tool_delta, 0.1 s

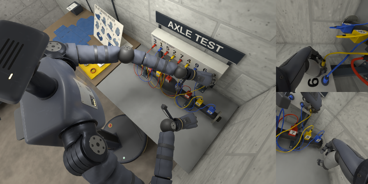R 179 848 178, 21 97 6, 92 -22 32, 12, tips 15 28 124, 15 66 125, 6 44 75, -10 40 66, -21 39 60. L 325 802 412, 63 65 43, -69 20 70, 12, tips 15 -28 125, 15 -67 126, 6 -43 73, -10 -40 66, -21 -39 58. Base. Camera 1027, -13 91 40, 99 14 0

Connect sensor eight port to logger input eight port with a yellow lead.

R500500500500500500501t500500500i499500501m500500500r500500500l500500499 L496498474500500500501t500500500i500500500m500500501r500500500l500500501
